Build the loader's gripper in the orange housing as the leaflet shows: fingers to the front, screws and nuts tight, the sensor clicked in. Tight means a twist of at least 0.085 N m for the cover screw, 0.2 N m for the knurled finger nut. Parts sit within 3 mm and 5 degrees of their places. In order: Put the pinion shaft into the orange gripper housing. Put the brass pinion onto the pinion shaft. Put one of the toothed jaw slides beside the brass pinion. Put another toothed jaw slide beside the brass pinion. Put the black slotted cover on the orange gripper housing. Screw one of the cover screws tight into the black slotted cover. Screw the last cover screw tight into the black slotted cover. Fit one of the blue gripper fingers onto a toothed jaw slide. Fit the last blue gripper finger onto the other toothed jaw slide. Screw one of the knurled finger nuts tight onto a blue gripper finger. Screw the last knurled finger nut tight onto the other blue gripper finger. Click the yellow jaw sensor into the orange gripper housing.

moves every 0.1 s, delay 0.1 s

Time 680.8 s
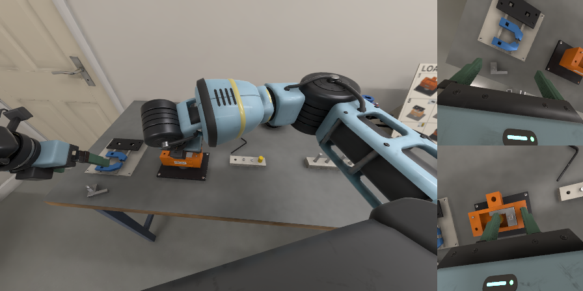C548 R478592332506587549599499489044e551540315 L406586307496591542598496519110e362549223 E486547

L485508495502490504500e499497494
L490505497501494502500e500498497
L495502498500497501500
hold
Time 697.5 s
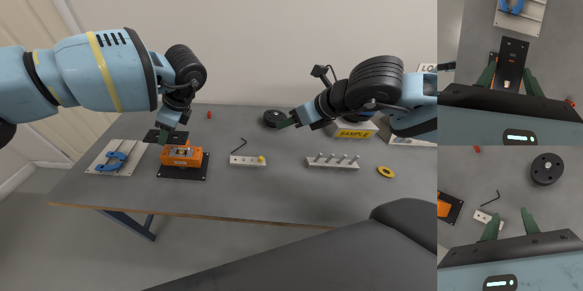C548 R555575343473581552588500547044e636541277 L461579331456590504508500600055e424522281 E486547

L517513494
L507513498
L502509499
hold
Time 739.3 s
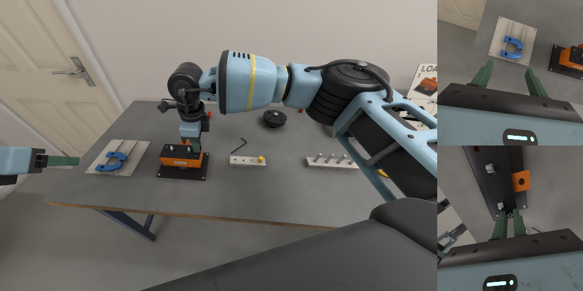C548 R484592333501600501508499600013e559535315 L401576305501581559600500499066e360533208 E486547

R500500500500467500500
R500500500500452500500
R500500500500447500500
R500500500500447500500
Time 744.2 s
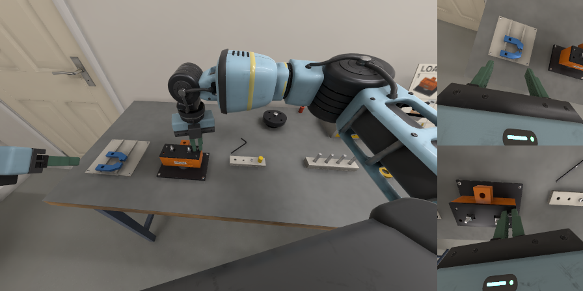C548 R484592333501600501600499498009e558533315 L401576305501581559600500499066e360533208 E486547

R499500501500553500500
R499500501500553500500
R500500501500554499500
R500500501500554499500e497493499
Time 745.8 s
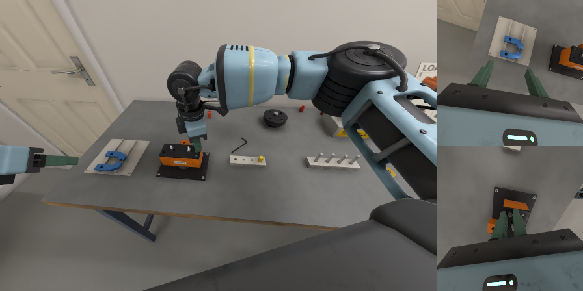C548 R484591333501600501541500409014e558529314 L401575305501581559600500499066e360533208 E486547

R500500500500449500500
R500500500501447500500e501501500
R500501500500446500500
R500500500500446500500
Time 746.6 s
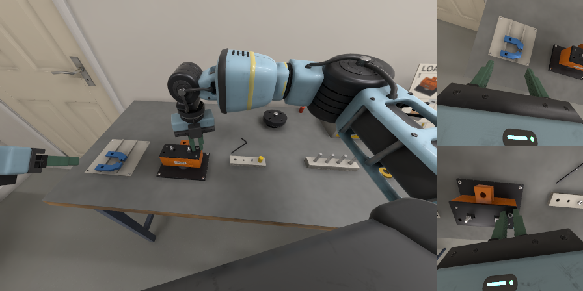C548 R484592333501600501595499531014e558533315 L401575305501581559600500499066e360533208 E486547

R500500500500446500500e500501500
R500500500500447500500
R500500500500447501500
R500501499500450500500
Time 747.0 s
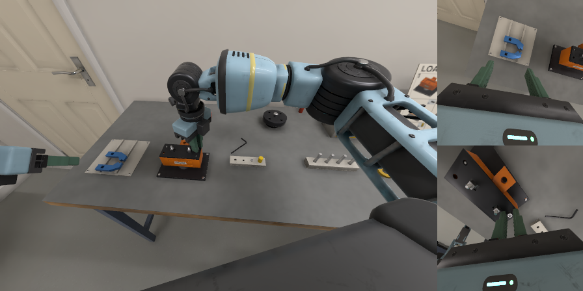C548 R484592333501600501536499593014e559535315 L401576305501581559600500499066e360533208 E486547

R500500500500468500500
hold
hold
hold
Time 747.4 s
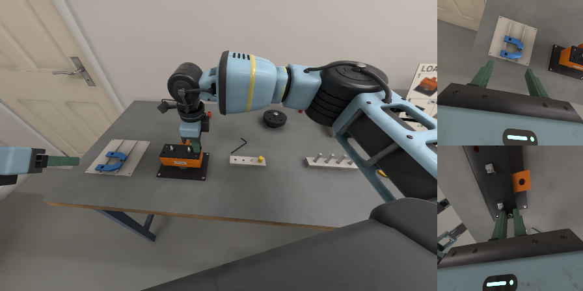C548 R484592333501600501508499600014e559536315 L401576305501581559600500499066e360533208 E486547

R500500500500478500500
R500500500500456500500
R500500500500447500500e500500500
R500500500500447500500
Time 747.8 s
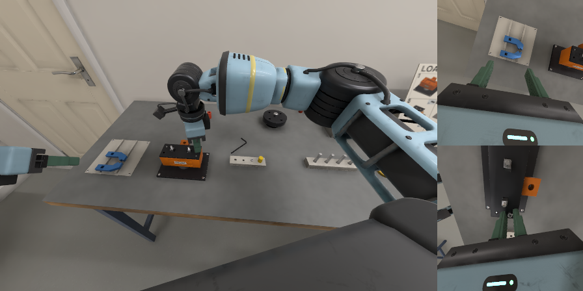C548 R484592333501600501468499595014e558537315 L401576305501581559600500499066e360533208 E486547

R500499500500447500500
R500500500500447501500
R500500500500446501500
R500500500500446500500
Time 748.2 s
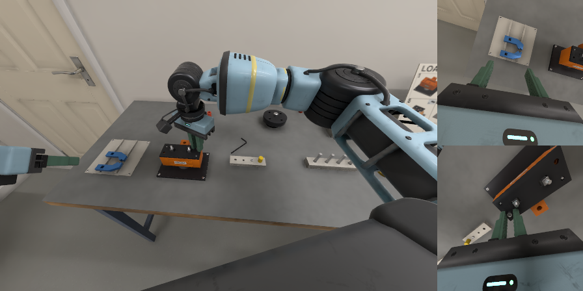C548 R484592333501600501410500544014e559537315 L401575305501581559600500499066e360533208 E486547

R500500500501447500500
R500500500501447500500e500499500
R500500500500447500500
R500499500500446500500
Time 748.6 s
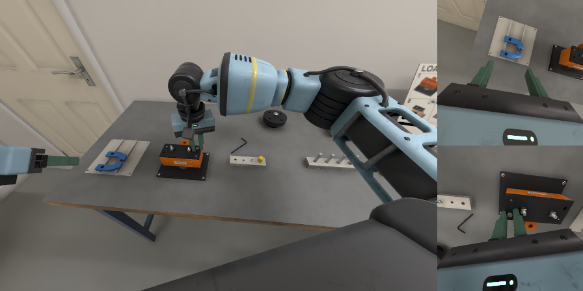C548 R484592333501600501409501458014e559538316 L401575305501581559600500499066e360533208 E486547

R500500500500446500500
R500500500500450500500
R500501500500469499500
R500500500500488500500
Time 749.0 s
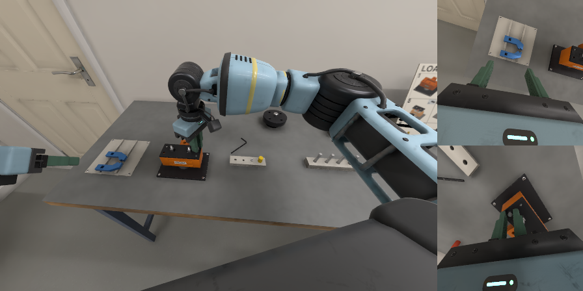C548 R484592333501600501452501412014e559539316 L401576305501581559600500499066e360533208 E486547

R500500500500498500500
hold
R500500500500501500486
hold
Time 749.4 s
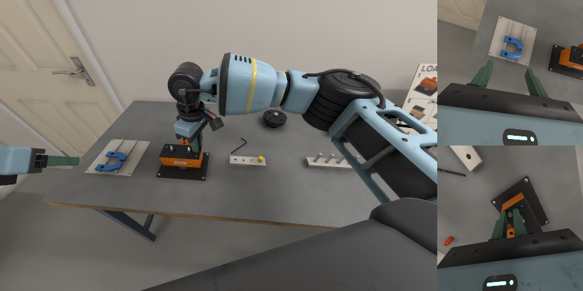C548 R484592333501600501456501410010e559539316 L401576305501581559600500499066e360533208 E486547

hold
hold
R500500500500503500500
R500500500500522500500
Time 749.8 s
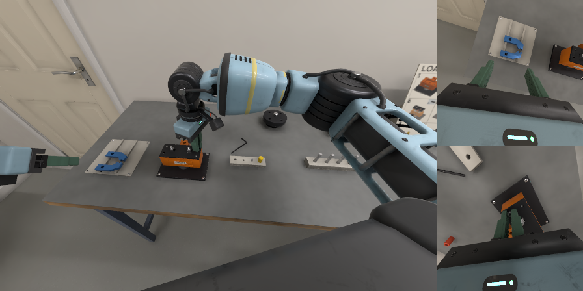C548 R484592333501600501455501411008e559539316 L401576305501581559600500499066e360533208 E486547

R500500500500542500500e499496500
R500500500500551500500
R500500500500553500500
R500500499500553500500
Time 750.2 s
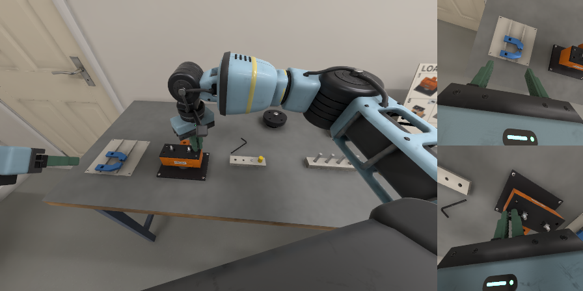C548 R484592333501600501408501461008e559538315 L401575305501581559600500499066e360533208 E486547

R500500499500553500500
R500500499500553500500
R500500499499554500500e499497500
R500500499499554500500
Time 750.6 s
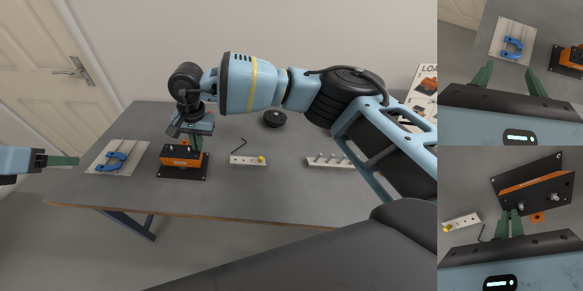C548 R485592333501600502404501528008e559538315 L401575305501581559600500499066e360533208 E486547

R500500499500553500500
R500500499500553500500
R500500499500554500500
R499500499500554500500e500495499
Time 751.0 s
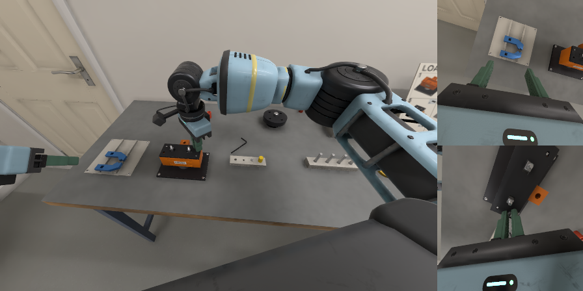C548 R485591333501600502453499588008e559536315 L401575305501581559600500499066e360533208 E486547

R499500499500550500500
R499500500500531500500
R499500500500511500500
hold
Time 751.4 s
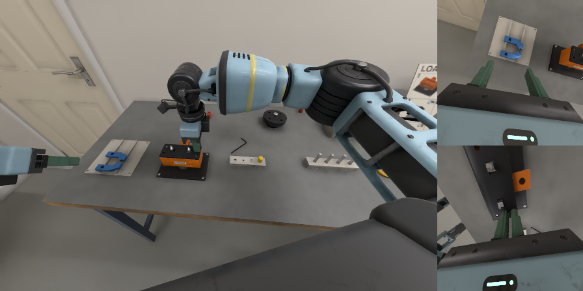C548 R485592333502600502508498600008e558535315 L401576305501581559600500499066e360533208 E486547

hold
R499500500500522501500
R499500500500544501500
R499500500500553500500
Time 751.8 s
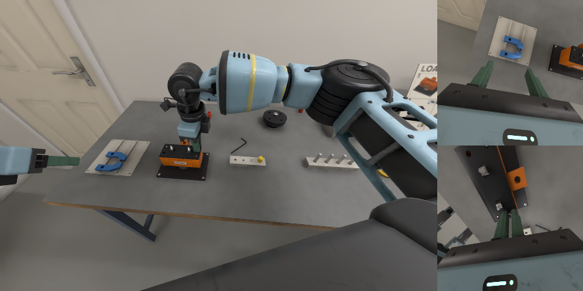C548 R485592333501600501539498592008e559535315 L401576305501581559600500499066e360533208 E486547

R499500500500553500500
R499500500500553500500e500494499
R499500500500554500500
R499500500500554500500
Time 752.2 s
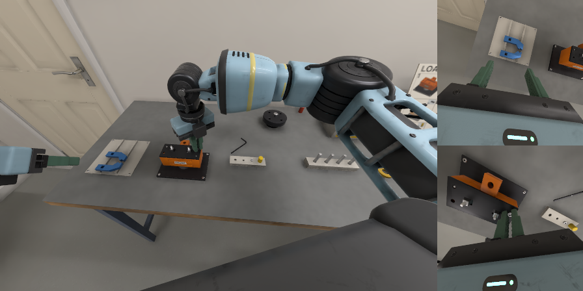C548 R484592333501600501588498547008e558534315 L401576305501581559600500499066e360533208 E486547

R499501500500554500500
R500501500500554500500
R499501499500554500500
R500501499500554500500
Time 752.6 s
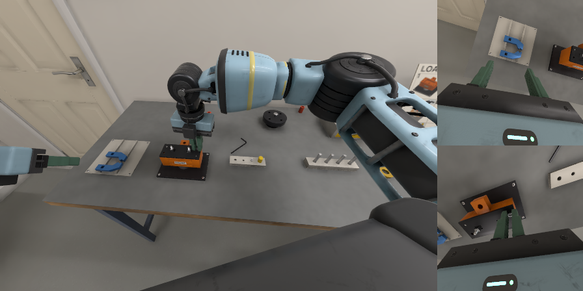C548 R484592333501600501592499461008e558532315 L401576305501581559600500499066e360533208 E486547

R500501500500554500500e500494499
R500501501500554500500
R500501500500550500500
R500501500500532500500
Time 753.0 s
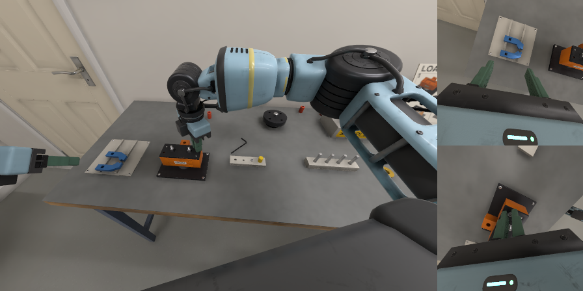C548 R484592333501600502539501408009e558530314 L401576305501581559600500499066e360533208 E486547

hold
R500501500499502500500
hold
R500501500500500500500
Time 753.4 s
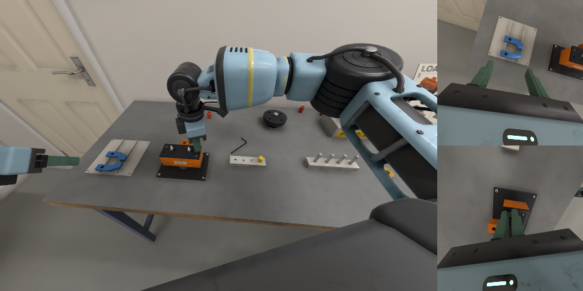C548 R484592333501600501528501404008e558530314 L401576305501581559600500499066e360533208 E486547

hold
hold
R500501500500499500510
R500501500500499500505
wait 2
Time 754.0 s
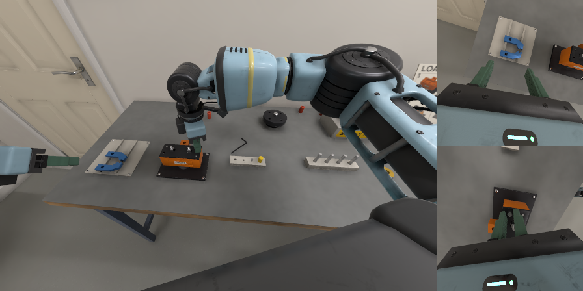C548 R484592333501600501528501404016e558530314 L401576305501581559600500499066e360533208 E486547

hold
hold
R501495500
R502490500500498500500
R504489500500493500500
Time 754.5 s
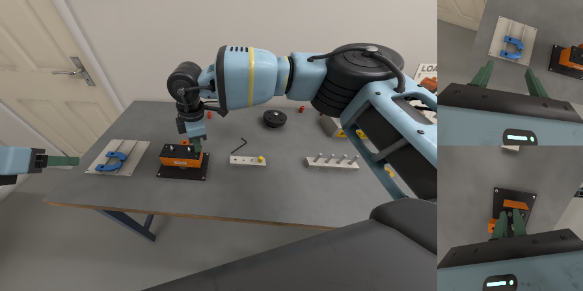C548 R485590333501600501530501405013e558529314 L401576305501581559600500499066e360533208 E486547

R507492500500488500500
R511495501500480501500
R515498501500472501500
R519501501501465500500
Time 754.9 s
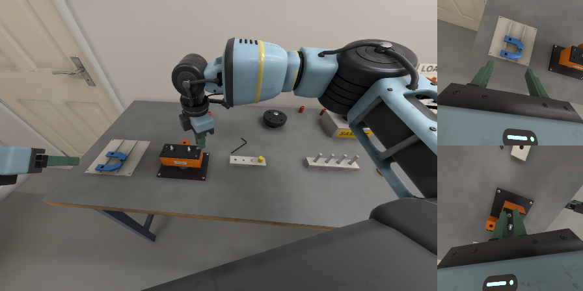C548 R489588333500600501556501417013e563529314 L401576305501581559600500499066e360533208 E486547

R521502501501461500500e521502500
R522503500500459501500e525502499
R523504500500458501500
R523505501500457500500
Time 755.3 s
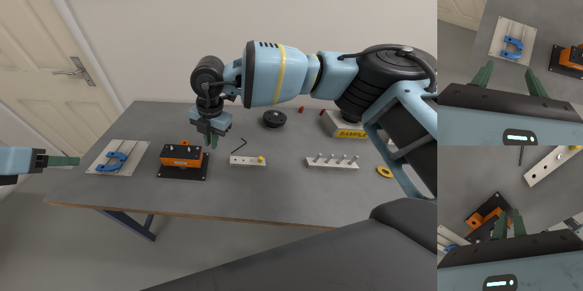C548 R498589333499600501593501463013e573530314 L401576306501581559600500499066e360533208 E486547

R523506501501457500500
R523506500501457500500
R523506500500458500500
R523507501500458500500
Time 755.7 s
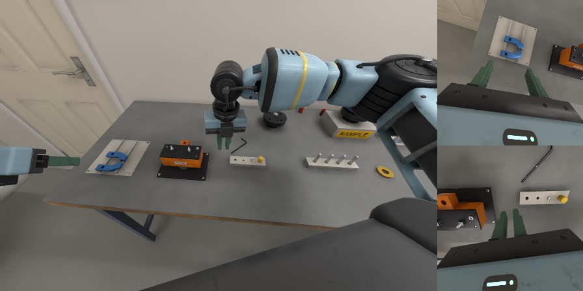C548 R507591333499600501598501517013e581533314 L401576305501581559600500499066e360533208 E486547

R523508501500457500500e522505495
R523507501501457500500e522502494
R523507500501458500500
R522507500500458500500
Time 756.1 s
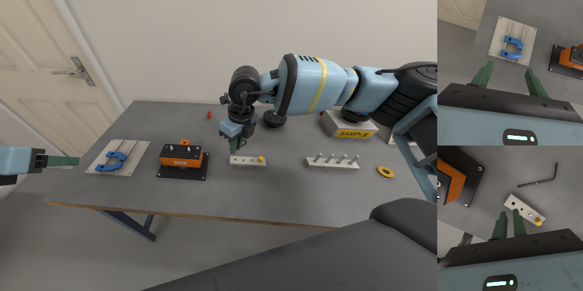C548 R517594333499600501569500572013e590535312 L401576305501581559600500499066e360533208 E486547

R522508501500457500500
R522508501501459501500
R520507501501464500500
R512504500500477500500e508499496
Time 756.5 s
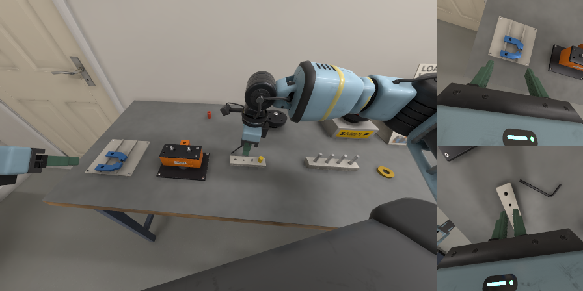C548 R528598333499600500510500600013e600539308 L401575305501581559600500499066e360533208 E486547

R504502500e504498498
R500500500500499500500
hold
R501500500500499500500
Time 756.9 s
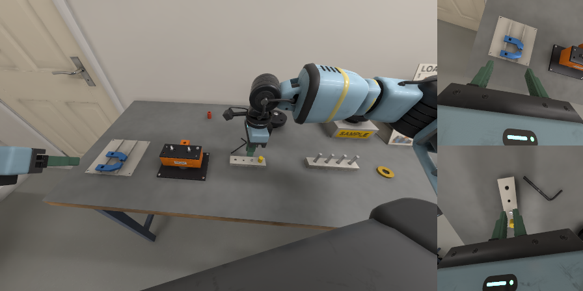C548 R529599333499600500502500600013e601539308 L401576305501581559600500499066e360533208 E486547

R505502500500491500500
R509503500501483500500
R509503500501484500500
R506502500500489500500
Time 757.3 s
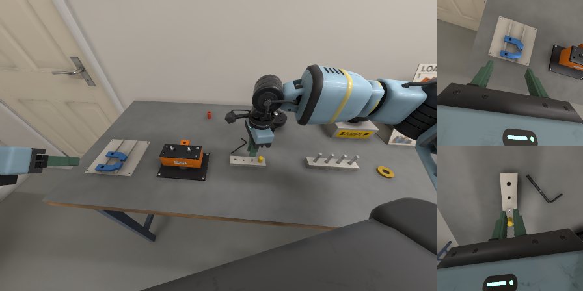C548 R532599333500600500484500599013e604539306 L401576305501581559600500499066e360533208 E486547

hold
hold
R500500500500500500500
hold
R500500500500500500508
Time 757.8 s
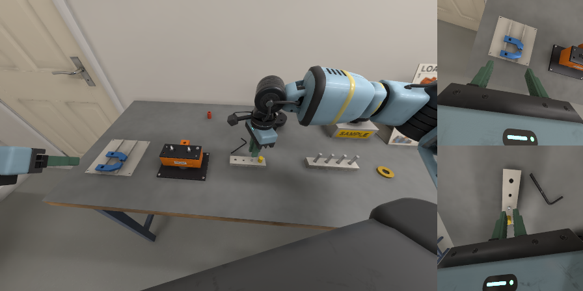C548 R532600333500600500479500598013e604540306 L401576305501581559600500499066e360533208 E486547

hold
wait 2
R500501500
R501505500
R501509499
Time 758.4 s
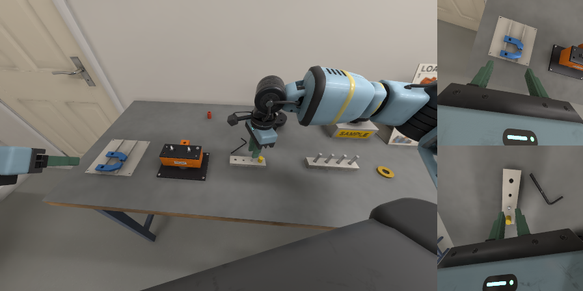C548 R532600333500600500479500598021e604540306 L401576305501581559600500499066e360533208 E486547

R501514499
R501518499
R501517499
R501512500
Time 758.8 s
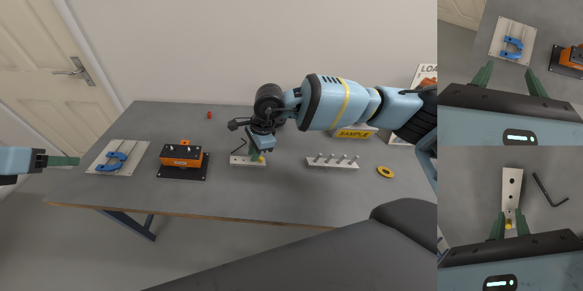C548 R533605333500600500479500598021e604542306 L401576305501581559600500499066e360533208 E486547

R500506500
hold
R500500500
hold
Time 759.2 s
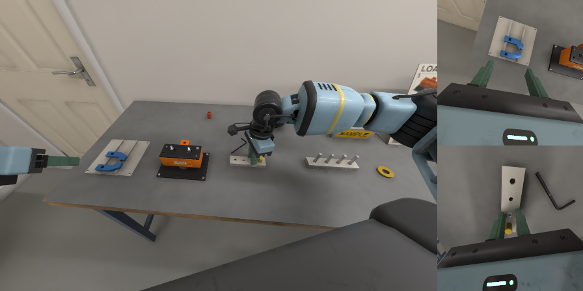C548 R533609333500600500479500598021e604544306 L401576305501581559600500499066e360533208 E486547

R500500500500500500478
hold
hold
hold
hold
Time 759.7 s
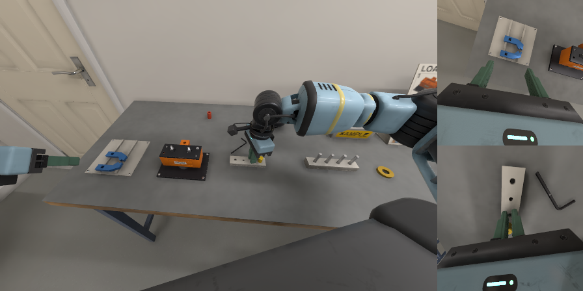C548 R533609333500600500479500598008e604544306 L401576305501581559600500499066e360533208 E486547

hold
R500494500
R499488500500499500500
R496484500500496500500
R490483499500492500500e491488504
R481482499500486500500
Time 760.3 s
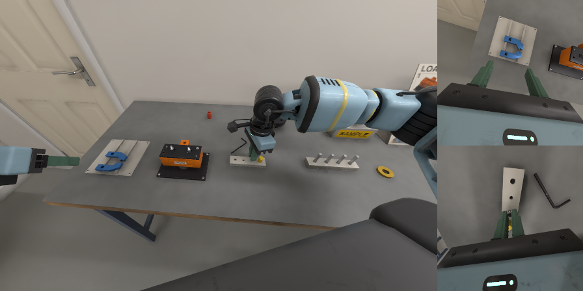C548 R532604333500600500475500597008e603541307 L401576305501581559600500499066e360533208 E486547

R472481498500479500500
R464479498500472500500
R457478498500468500500
R453478497500465500500
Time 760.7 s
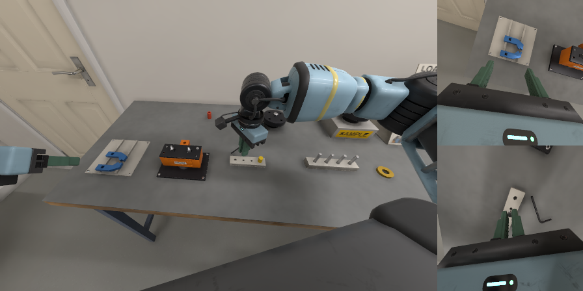C548 R521596333500600500449500586008e594538310 L401576305501581559600500499066e360533208 E486547

R451479497501463500500
R450481498501463500500
R450483498500462500500e450489504
R449485497500461500500e448492501
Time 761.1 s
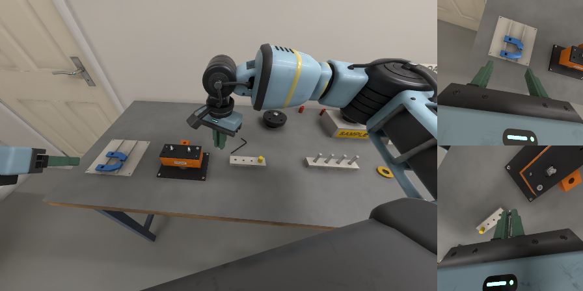C548 R497586331501600500409501542008e569533315 L401576305501581559600500499066e360533208 E486547

R449486497501461500500e447495498
R448489497501461501500e449496494
R448492498501461501500e447499491
R452498498501464501500e450502489
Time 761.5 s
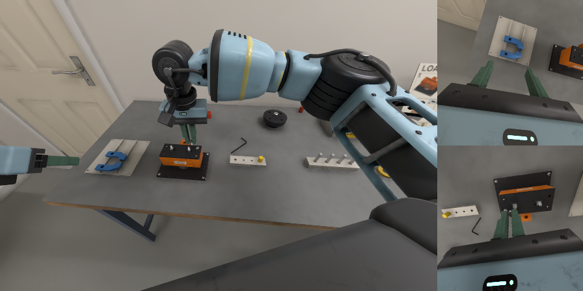C548 R475581331502600500401502486008e546532313 L401576306501581559600500499066e360533208 E486547

R459506498501469500500e457506488
R468510499502476501500e469504489
R478518499501483501500e477510493
R488518500500490501500
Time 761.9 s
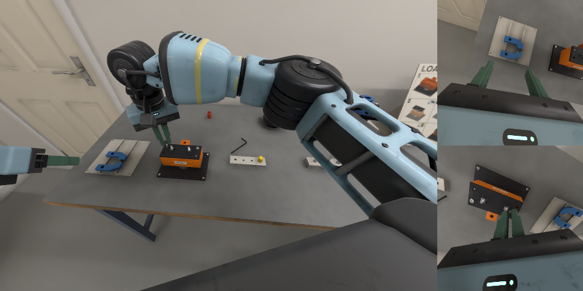C548 R459584330502600502416502446008e531534308 L401576306501581559600500499066e360533208 E486547

R495516500500496500500
R498507501
R500503500
R501501500500500500500
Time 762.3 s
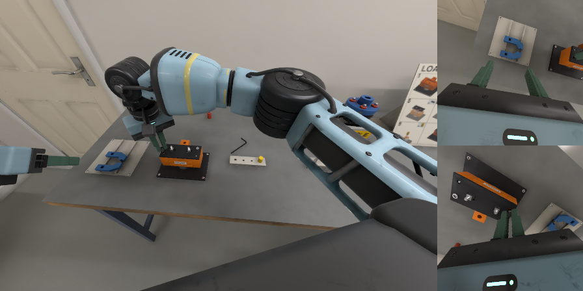C548 R457588330501600502419502441008e530536308 L401576305501581559600500499066e360533208 E486547

hold
R500500500500499500500
R500500500500496500500
R500500500500492500500
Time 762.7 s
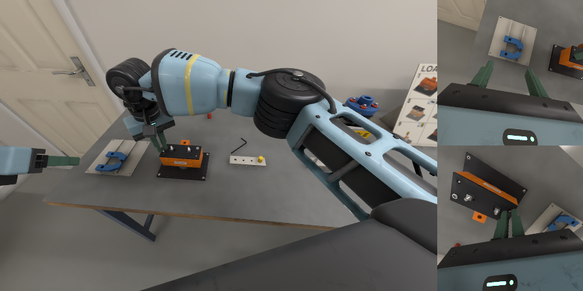C548 R457589330501600502420502440008e530537308 L401576305501581559600500499066e360533208 E486547

R500500500499487500500
R501501500499483500500
R501501499499481500500
R501501500500482501500
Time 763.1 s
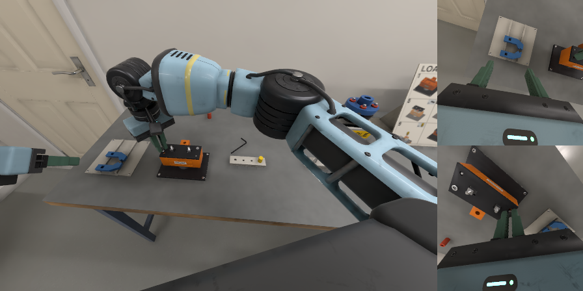C548 R457589330501600501431502427008e530537308 L401576305501581559600500499066e360533208 E486547

R500500500500485501500
R500501500500489500500
hold
R500500500500498500500
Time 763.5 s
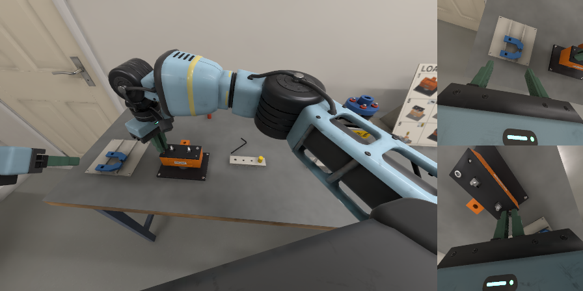C548 R457589330501600501450501413008e530538308 L401576305501581559600500499066e360533208 E486547

hold
hold
R500502500
R499505499
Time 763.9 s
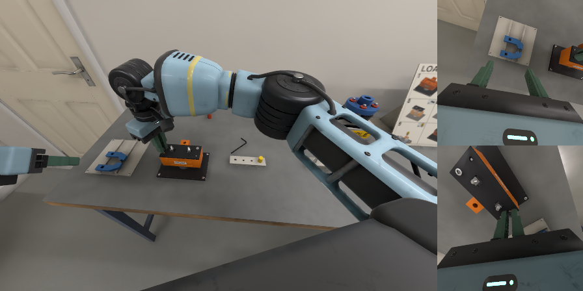C548 R457589330501600501451501413008e531538308 L401576305501581559600500499066e360533208 E486547

R500507499
R500506500
hold
hold
